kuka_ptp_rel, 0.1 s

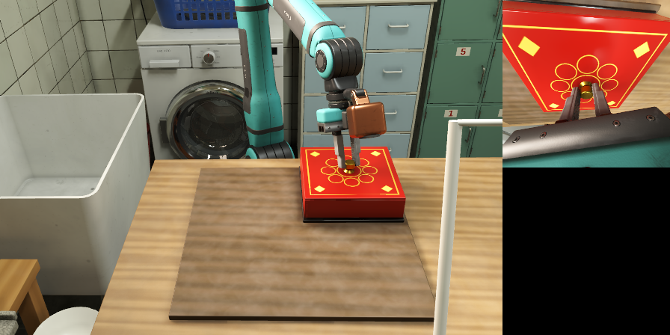R joints -32 -19 123 -4 53 8, 476 243 96, 36 17 -92, -42 91 0, 23. Camera 1447 227 705, -82 -17 -54, -18 98 -3

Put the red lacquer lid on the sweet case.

GRIP(0.0)
